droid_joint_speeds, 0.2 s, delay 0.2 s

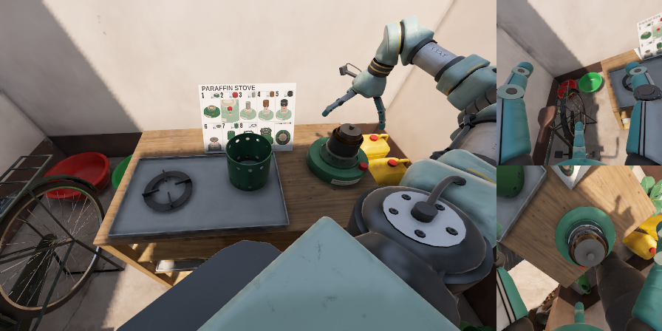R joints 78 96 -71 79 -123 110 -122, 325 -691 1123, 14 1 -99, -35 -94 -6, 142, tips 0 -109 127, 95 55 129, -93 54 131. L joints 80 81 -39 130 -116 71 -76, 474 309 1394, 86 -38 -35, -39 -92 5, 142, tips 0 82 147, 71 -41 147, -71 -41 147. Torso joints 482. Base. Head -38 49. Camera 85 -50 1515, 52 -41 -75, -62 -78 0

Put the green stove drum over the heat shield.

[0.24, 0.14, -0.41, 0.88, 0.15, -0.99, 1.32, 0.00, 0.000, 0.000, 0.000, 0.000, 0.000, 0.000, 0.000, 0.000, 0.000, -0.06, 0.00, 0.05, 0.01, -0.01, 0.00, 0.00, 0.00, 0.000, 0.000, 0.000, 0.000, 0.000, 0.000, 0.000, 0.000, 0.000, 0.004, 0.000, 0.000, 0.00, 0.00, 0.00]
